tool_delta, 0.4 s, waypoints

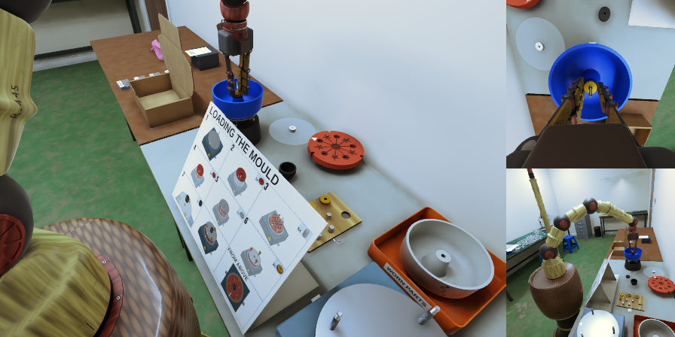R -47 428 826, 0 100 0, -80 0 -60, 28. Base. Camera 613, 1 69 73, 100 -1 0

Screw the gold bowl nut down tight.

R501500501500500582512 B500500500
